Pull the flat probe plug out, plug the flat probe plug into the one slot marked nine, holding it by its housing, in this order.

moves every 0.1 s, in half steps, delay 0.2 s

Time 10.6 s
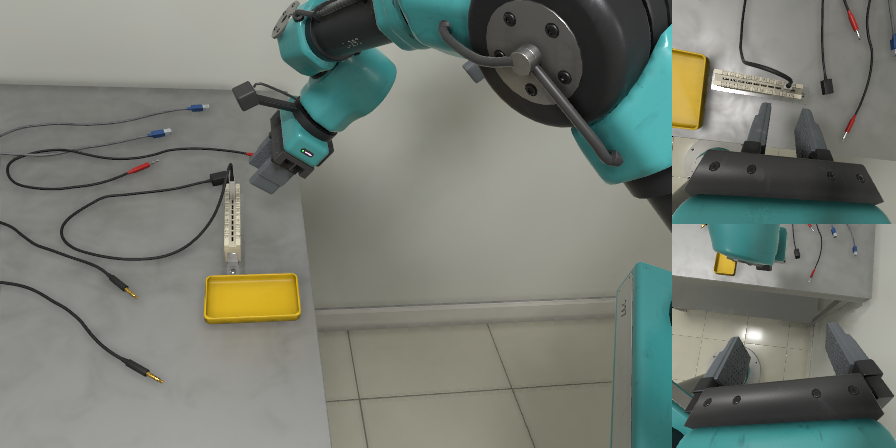C544 R550583424433572484463486592094 L489625400443582492486500599032

L514488502
L506494501
hold
hold
hold
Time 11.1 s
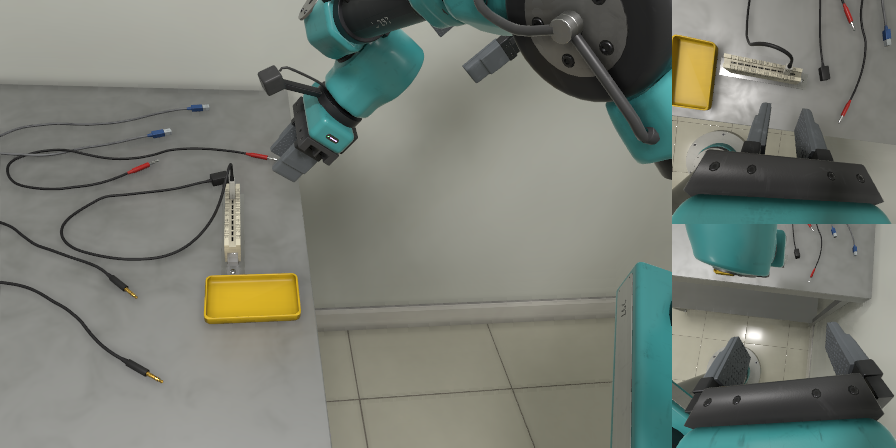C544 R550583424433572484463486592094 L497620401443582492486500599032

hold
hold
hold
hold
hold
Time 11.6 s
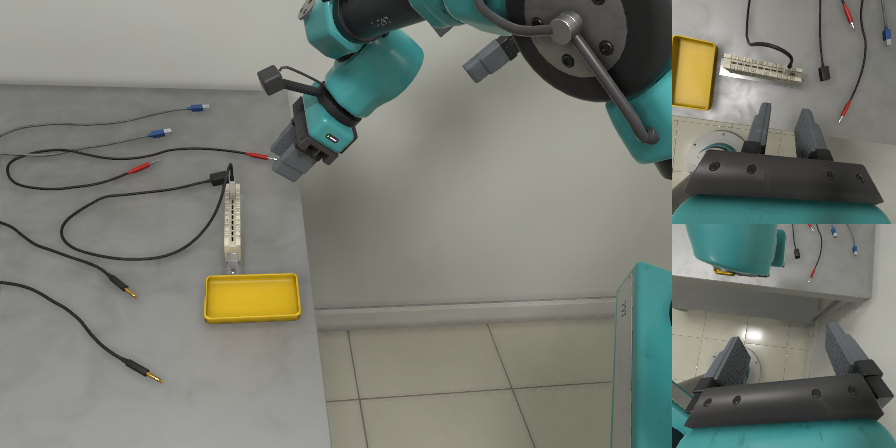C544 R550583424433572484463486592094 L497620401443582492486500599032

hold
hold
